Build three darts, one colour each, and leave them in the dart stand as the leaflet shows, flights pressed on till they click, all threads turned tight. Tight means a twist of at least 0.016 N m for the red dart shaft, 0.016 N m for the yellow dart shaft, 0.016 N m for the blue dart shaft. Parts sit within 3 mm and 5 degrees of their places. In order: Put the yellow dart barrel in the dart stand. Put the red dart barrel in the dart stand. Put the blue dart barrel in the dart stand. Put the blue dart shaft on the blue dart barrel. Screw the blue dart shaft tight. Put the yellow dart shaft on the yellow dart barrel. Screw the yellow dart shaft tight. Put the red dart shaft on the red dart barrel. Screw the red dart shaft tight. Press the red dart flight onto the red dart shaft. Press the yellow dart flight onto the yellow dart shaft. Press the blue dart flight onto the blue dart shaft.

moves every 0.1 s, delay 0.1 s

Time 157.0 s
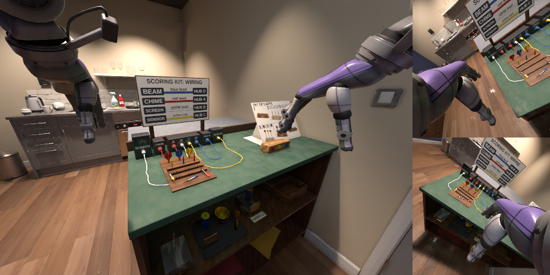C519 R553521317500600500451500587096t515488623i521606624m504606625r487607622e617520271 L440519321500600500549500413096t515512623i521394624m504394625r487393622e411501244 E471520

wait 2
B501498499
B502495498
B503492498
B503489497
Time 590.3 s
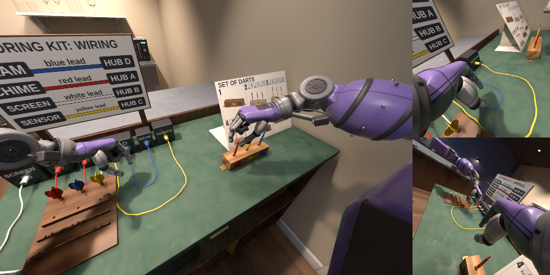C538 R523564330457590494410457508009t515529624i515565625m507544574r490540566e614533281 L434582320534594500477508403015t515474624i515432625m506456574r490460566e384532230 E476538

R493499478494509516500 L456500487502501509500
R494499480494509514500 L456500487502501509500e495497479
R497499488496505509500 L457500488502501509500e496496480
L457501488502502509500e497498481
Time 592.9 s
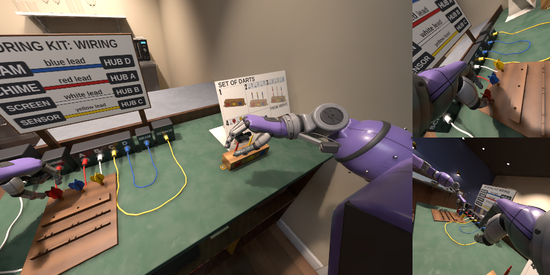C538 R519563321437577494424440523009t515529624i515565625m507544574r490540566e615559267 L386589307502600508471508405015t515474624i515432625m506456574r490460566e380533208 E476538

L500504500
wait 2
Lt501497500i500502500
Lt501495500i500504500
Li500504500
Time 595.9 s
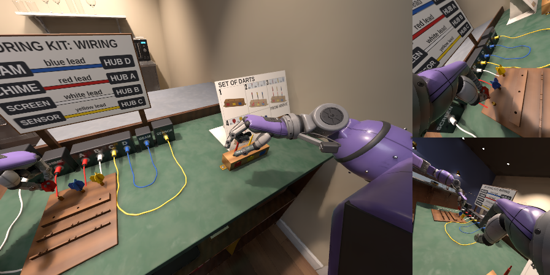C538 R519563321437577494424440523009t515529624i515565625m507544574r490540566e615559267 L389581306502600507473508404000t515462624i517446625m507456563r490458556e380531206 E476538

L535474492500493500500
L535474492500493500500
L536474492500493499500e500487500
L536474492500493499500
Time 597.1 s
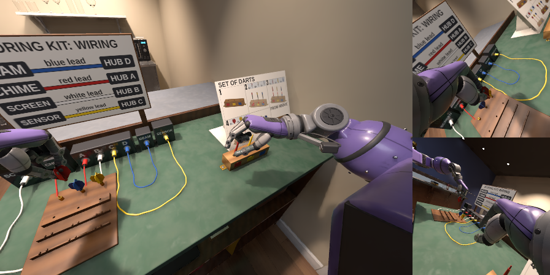C538 R519563321437577494424440523009t515529624i515565625m507544574r490540566e615559267 L416560300501600508491508401000t515462624i517446625m507455562r490458556e380522205 E476538

B503483479
L502500501 B505477471
B506472465
B506468460
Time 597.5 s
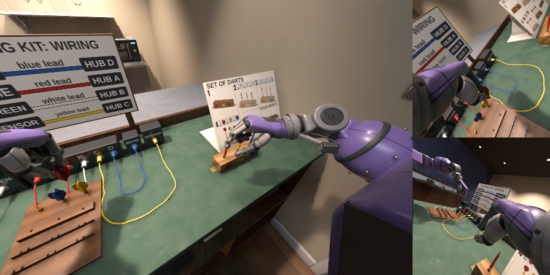C538 R519563321437577494424440523009t515529624i515565625m507544574r490540566e615559267 L416560300501600508491508401000t515462624i517446625m507455562r490458556e380523206 E476538

B506466457
B506465455
B506465456
B506467458
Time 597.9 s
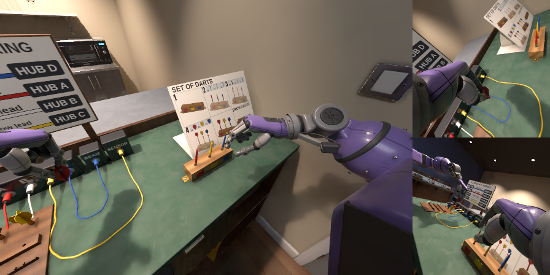C538 R519563321437577494424440523009t515529624i515565625m507544574r490540566e615559267 L416560300501600508491508401000t515462624i517446625m507455562r490458556e380522205 E476538

B505472464
B504477470
B504483478
B503489486
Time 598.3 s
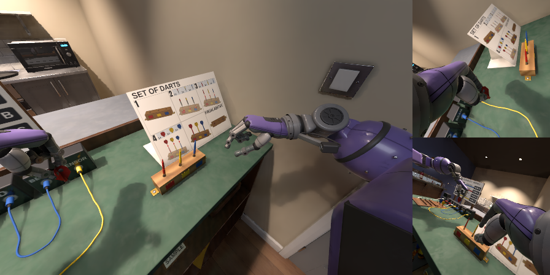C538 R519563321437577494424440523009t515529624i515565625m507544574r490540566e614559267 L416560300500600507491507401000t515462624i517446625m507455562r490458556e380522205 E476538

hold
hold
hold
hold
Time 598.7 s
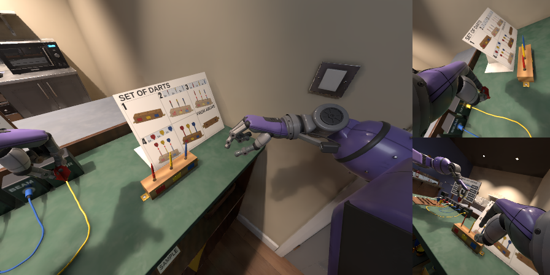C538 R519563321437577494424440523009t515529624i515565625m507544574r490540566e615559267 L416560300500600508491508401000t515462624i517446625m507455562r490458556e380522205 E476538

hold
hold
hold
hold
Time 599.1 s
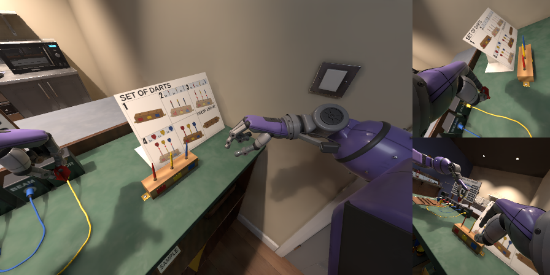C538 R519563321437577494424440523009t515529624i515565625m507544574r490540566e615559267 L416560300501600508491508401000t515462624i517446625m507455562r490458556e380523205 E476538

E510501
E534503
E567505
E600508
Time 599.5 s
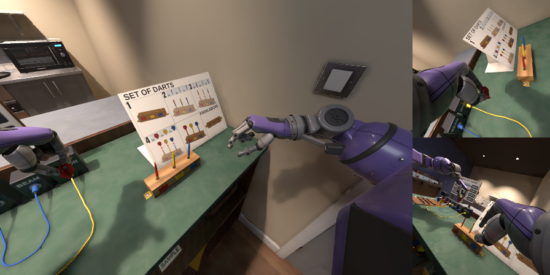C538 R522563320437577496425440526009t515529624i515565625m507544574r490540566e616559263 L419560303501600508487508401000t515462624i517446625m507455562r490458556e379522210 E478538

E623510
E629510
E618509
E591507
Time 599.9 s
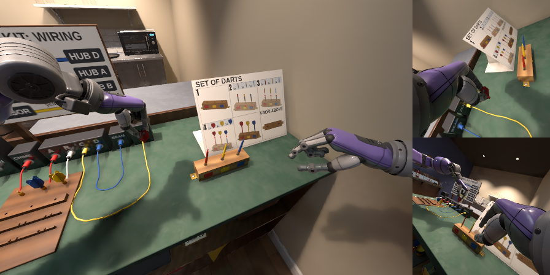C540 R561562300442577525444440557009t515529624i515565625m507544574r490540566e619559207 L461559332504600506444508417000t515462624i517446625m507455562r490458556e383522266 E505540

E555505
hold
hold
hold
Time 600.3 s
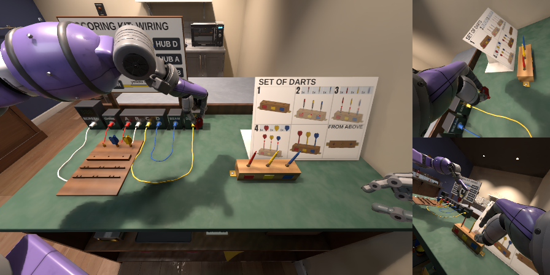C542 R579561278452577542465440571009t515529624i515565625m507544574r490540566e606558172 L494558339506600505422508438000t515462624i517446625m507455562r490458556e400521300 E522542

Lt504481493r500499500
hold
hold
R502503516 L517499492501499501500
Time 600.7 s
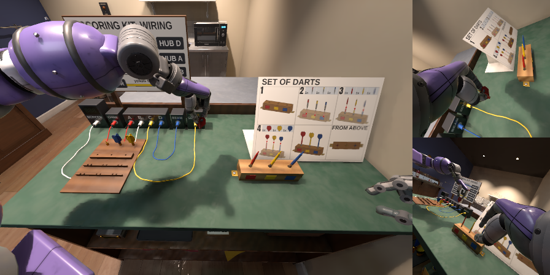C542 R580561278453577542465440572009t515529624i515565625m507544574r490540566e606558171 L495558339506600505421508439000t515462624i517446625m507455562r490457556e401521301 E523542

R504507532501500501500 L534499484502498502500
R507509538 L542499482502497502500
R509508536501500501500 L540499483501497501500
R507507536e505517537 L539498482502497501500e539486520
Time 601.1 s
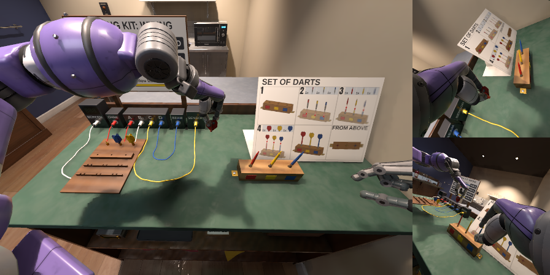C542 R581564288452577542466439571009t515529624i515565625m507544574r490540566e611552179 L506558334504600507422507437000t515462624i517446625m507455562r490457556e410518308 E523542

R506508538501500501500 L540498481502497502500e543483518
R505509541 L542498480502497502500
R506509540501500501500 L542499481502497502500
R505507541501500501500 L541499481502497502500
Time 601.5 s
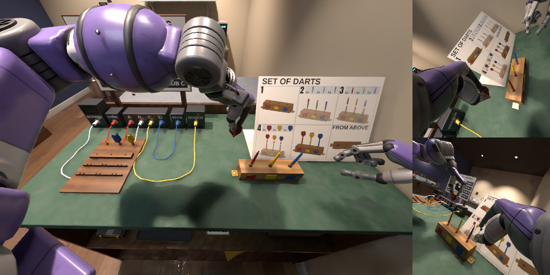C542 R584567304450576542466438571009t515529624i515565625m507544574r490540566e613561196 L523557326501600509425507434000t516462624i517446625m507455562r490457556e428512316 E523542

R505508540501501501500 L538501482502498501500
R505508539501501501500 L527507487501499501500
R506509539501500501500 L514514493e519502502
R505509540 L504514498e507503501
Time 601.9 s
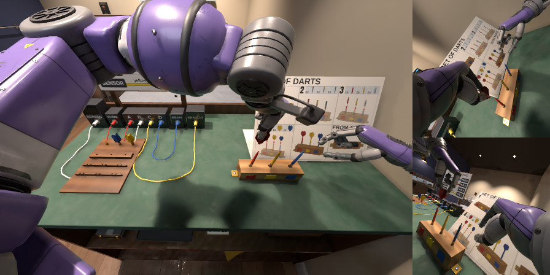C542 R586570321448574543467437570009t515529624i515565625m507544574r490540566e609568214 L538558319498599512427506432000t516462624i517446625m507455562r490457556e448509319 E523542

R505508540
R504506528500501500500
R502502512
hold
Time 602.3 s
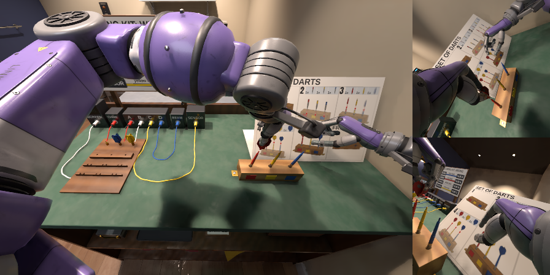C542 R589573336447573543468436570009t515529624i515565625m507544574r490540566e605569231 L539562318498599512427506432000t516462624i517446625m507455562r490457556e450510319 E523542

R500500500501500500500
R500500500
L500500500500499500500
L500500500
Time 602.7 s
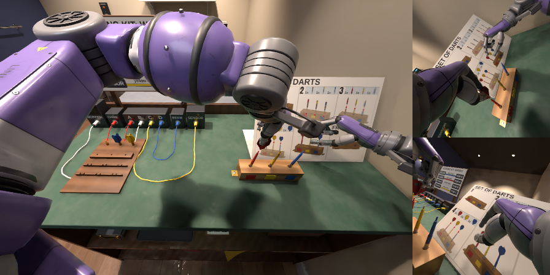C542 R589574336447573544468435569009t515529624i515565625m507544574r490540566e604569231 L539562319498599512427506432000t516462624i517446625m507455562r490457556e450510319 E523542

hold
hold
L499503499503501500500
L498506498507501499500
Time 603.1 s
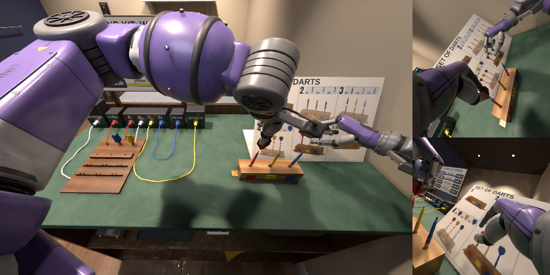C542 R589574336447573544468435569009t515529624i515565625m507544574r490540566e604569231 L539561319498599512428507431000t516462624i517446625m507455562r490457556e450510319 E523542

L498506498507501499500
L499504499
L500503500
L500503500
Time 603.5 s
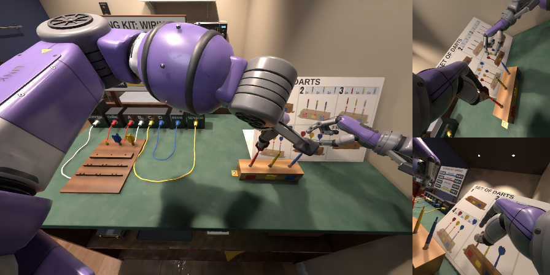C542 R589574336447573544468435569009t515529624i515565625m507544574r490540566e604569231 L539564318499598519427512433000t516462624i517446625m507455562r490457556e450511320 E523542

L500503500
L500503500
hold
hold
